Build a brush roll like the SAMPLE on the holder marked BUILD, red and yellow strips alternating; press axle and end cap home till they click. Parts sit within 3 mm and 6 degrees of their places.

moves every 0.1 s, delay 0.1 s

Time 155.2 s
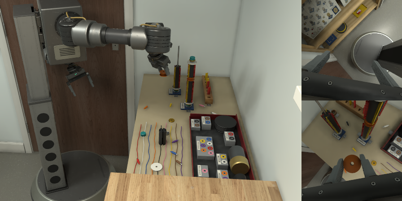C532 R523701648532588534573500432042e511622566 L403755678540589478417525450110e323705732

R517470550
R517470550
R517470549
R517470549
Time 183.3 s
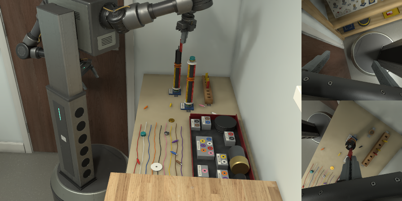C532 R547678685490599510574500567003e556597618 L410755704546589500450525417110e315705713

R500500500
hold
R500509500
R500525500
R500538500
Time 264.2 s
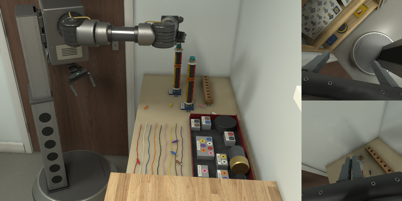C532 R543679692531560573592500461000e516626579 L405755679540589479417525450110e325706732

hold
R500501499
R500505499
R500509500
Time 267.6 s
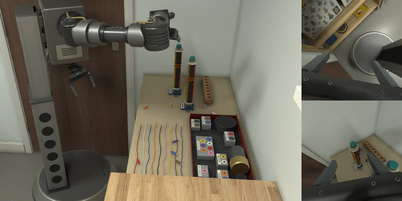C532 R530665665531560574592500461080e508617552 L405755679540589478417525450110e325706732

done
